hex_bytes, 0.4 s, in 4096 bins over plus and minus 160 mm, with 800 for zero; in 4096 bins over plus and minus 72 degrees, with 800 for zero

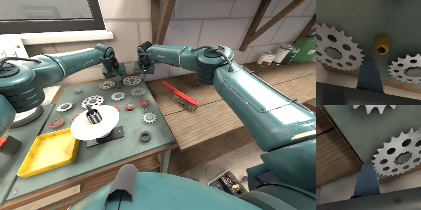R -95 318 601, -20 88 43, -97 -11 -22, 0. L -225 317 569, -2 88 48, -96 11 -24, 0. Base. Head -14 42. Camera 338, 0 67 74, 100 0 0

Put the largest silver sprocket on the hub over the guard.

7E2827756800800800FFF7DC7F1748800800800FFE800800800800800
